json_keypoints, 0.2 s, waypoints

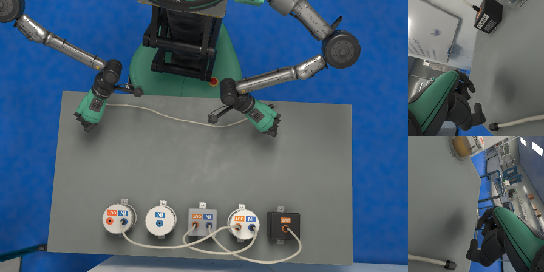R 447 -229 70, 6 -47 -88, 99 -6 10, 14, tips 17 26 106, 17 68 107, 6 43 75, -10 40 66, -22 39 60. L 351 350 71, -26 43 -87, -67 -72 -16, 14, tips 17 -27 106, 17 -68 108, 6 -43 74, -10 -40 66, -21 -39 60. Base. Camera 657 169 1474, -15 -1 -99, -19 98 2
{"right": {"points": [439.4, -172.3, 175.5, 430.0, -228.1, 68.3, 464.1, -230.1, 71.9], "thumb": [17.5, 26.2, 106.2], "index": [17.2, 67.8, 107.5], "middle": [6.5, 43.5, 74.6], "ring": [-9.9, 40.0, 65.9], "little": [-21.6, 38.7, 59.5]}, "left": {"points": [382.1, 298.0, 175.3, 340.0, 337.4, 68.7, 362.8, 362.0, 74.2], "thumb": [17.5, -26.6, 106.5], "index": [17.1, -67.8, 108.0], "middle": [6.4, -43.4, 73.8], "ring": [-9.7, -39.9, 66.0], "little": [-21.0, -38.7, 60.0]}, "base": [0.0, 0.0, 0.000]}

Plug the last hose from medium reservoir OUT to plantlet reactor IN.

{"right": {"points": [416.6, -169.5, 155.4, 405.4, -239.9, 57.4, 439.5, -240.0, 59.5], "thumb": [17.5, 25.7, 106.1], "index": [17.1, 68.3, 107.4], "middle": [6.5, 43.5, 74.8], "ring": [-9.9, 40.0, 66.5], "little": [-21.4, 38.7, 59.6]}, "left": {"points": [364.9, 291.5, 157.0, 312.1, 339.7, 59.1, 337.1, 362.4, 62.7], "thumb": [17.6, -25.7, 106.2], "index": [16.9, -68.1, 108.0], "middle": [6.3, -43.5, 73.2], "ring": [-9.9, -40.0, 65.2], "little": [-21.2, -39.1, 59.6]}, "base": [0.1, 0.0, 0.000]}
